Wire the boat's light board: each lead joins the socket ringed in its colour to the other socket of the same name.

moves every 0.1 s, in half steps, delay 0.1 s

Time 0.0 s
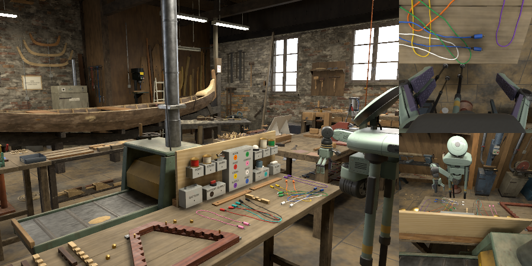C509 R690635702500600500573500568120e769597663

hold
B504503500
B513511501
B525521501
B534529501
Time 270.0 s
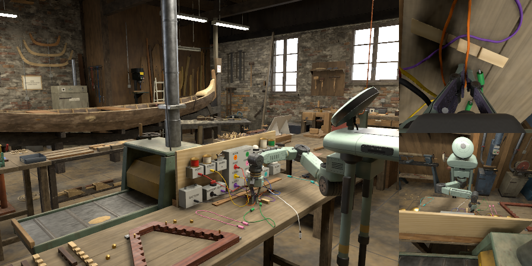C509 R576667668501600500590500457003e655608712

R518432490e516462491
R522420489e518460490
R524416488500500500500e515460487
R525408489504496499500e515454484
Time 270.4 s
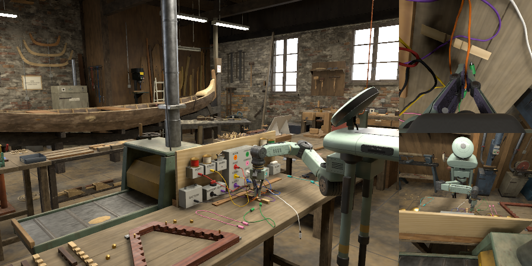C509 R581652666500600500590500457003e659599710

R528400492510490499500
R527398498520480499500
R526400506530470501500
R526400515539462503500
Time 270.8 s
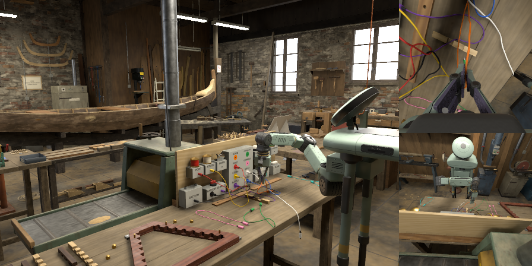C509 R586633665499600508593503464003e661591706

R527398519546458508500
R528398521550456512500
R525398520548456516500
R524396522547458520500
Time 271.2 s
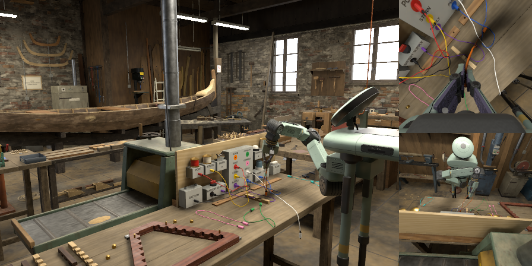C509 R592609668484590540598517501003e668581701

R525396520543460526500e569494491
R524400519539464530500e589498490
R524400519535466531500e599506489
R522410516529470530500e577524500
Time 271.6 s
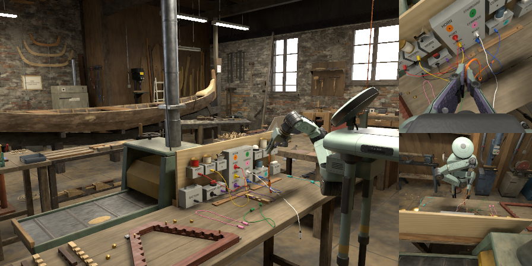C509 R597587672454570555589530535003e685581699

R517424514524474527500e549536511
R512442511517480523500e541532507
R511452509511486519500e546520498
R508468503506490513500e533514498
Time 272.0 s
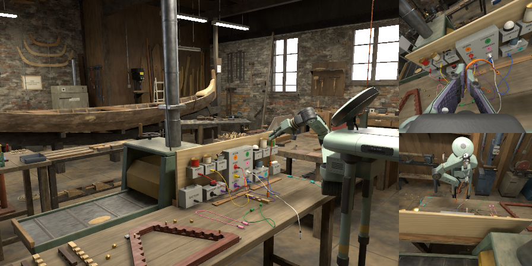C509 R601573675435552555576538554002e692586700

R504480502504494507500
R500492503503498503500
hold
hold
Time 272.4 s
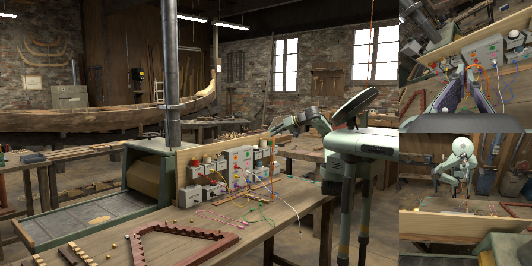C509 R602568676429546554570541558002e697588700

hold
hold
hold
hold
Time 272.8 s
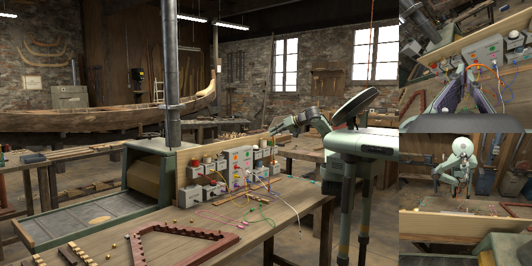C509 R602568676429545554570541559002e697588700

hold
hold
hold
hold
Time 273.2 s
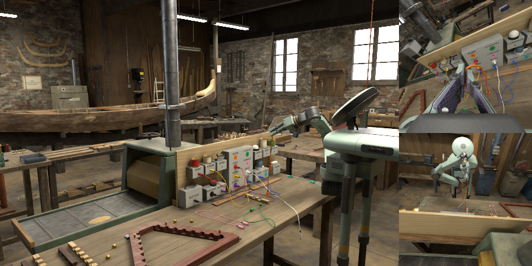C509 R602568676429546554570541558002e697588700

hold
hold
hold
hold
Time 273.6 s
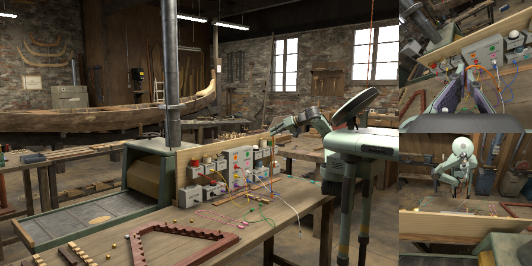C509 R602568676429546554570541558002e697588700

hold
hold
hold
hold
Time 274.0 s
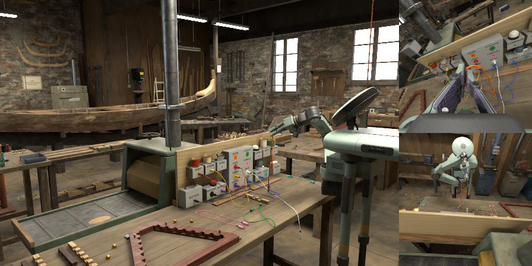C509 R602568676429546554570541558002e697588700

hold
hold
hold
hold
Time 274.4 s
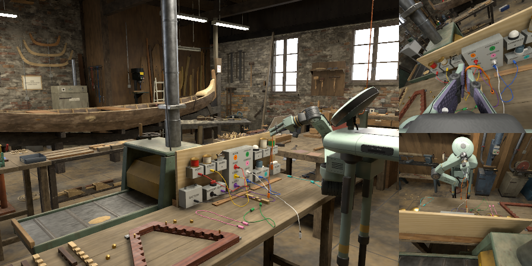C509 R602568676429546554570541558002e697588700

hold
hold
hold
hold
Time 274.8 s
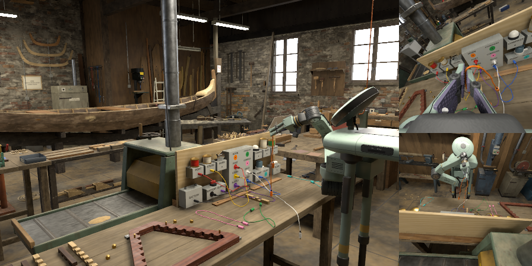C509 R602568676429546554570541558002e697588700

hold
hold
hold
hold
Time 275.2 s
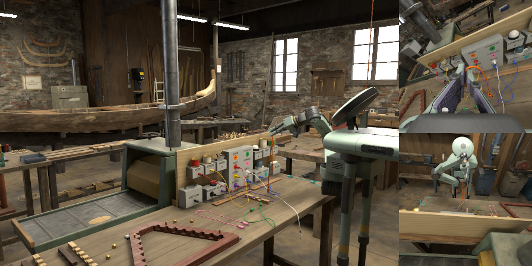C509 R602568676429546554570541558002e697588700

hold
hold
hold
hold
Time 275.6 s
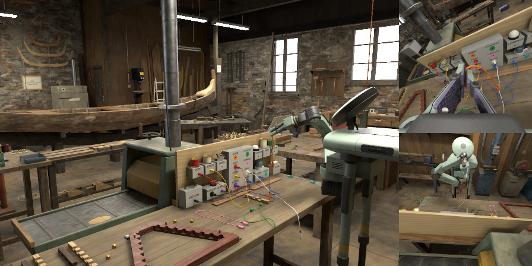C509 R602568676429546554570541558002e697588700

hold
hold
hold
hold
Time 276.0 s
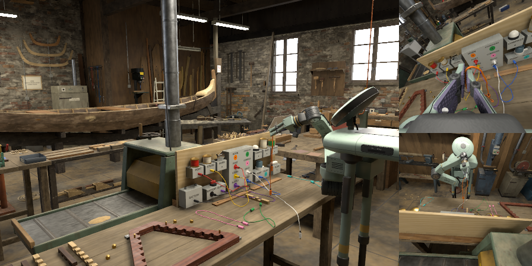C509 R602568676429546554570541558002e697588700

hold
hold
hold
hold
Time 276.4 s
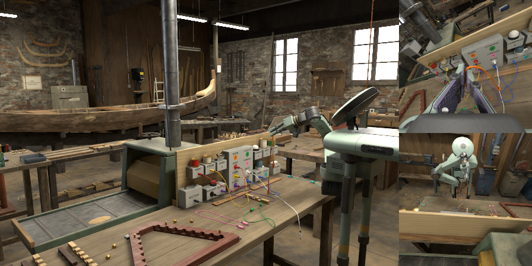C509 R602568676429546554570541558002e697588700

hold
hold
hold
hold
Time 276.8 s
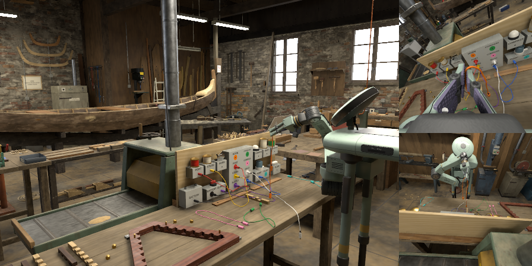C509 R602568676429546554570541558002e697588700

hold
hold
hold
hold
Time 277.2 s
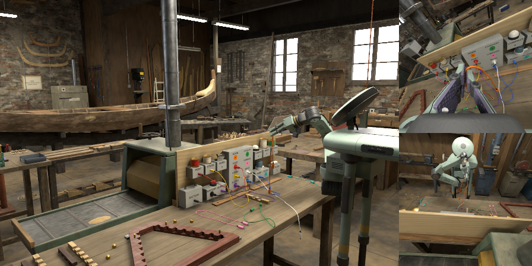C509 R602568676429546554570541558002e697588700

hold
R505500503502500499500
R511500506503500497500
R519500513506502495500
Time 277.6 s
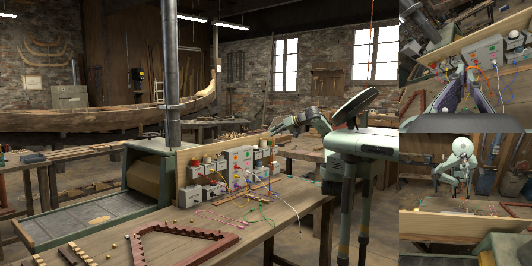C509 R602568676429546554570540559002e697588700

R530500519511504491500
R539500527517506486500e552496474
R550500533520508483500e566494464
R562500541523512478500e570496461
